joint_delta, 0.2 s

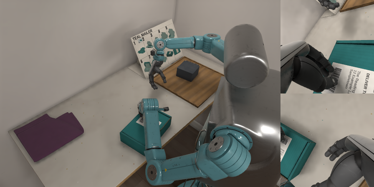R joints 76 58 -74 86 105 -85 50, 439 -263 995, -65 53 -54, 63 -2 -78, 70, tips 15 4 125, 21 89 125, 4 89 125. L joints 41 5 -52 100 25 -78 13, 450 -67 917, 2 -2 -100, -68 73 -3, 11, tips 15 -34 124, 21 -60 125, 4 -60 125. Torso joints 344. Base. Camera 141 678 1818, 30 -68 -67, -91 -41 0

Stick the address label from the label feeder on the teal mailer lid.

R500499500499500500499500t500500500i500500500m500500500 L504500503508503491502501t500500500i500500500m500500500 B500500500
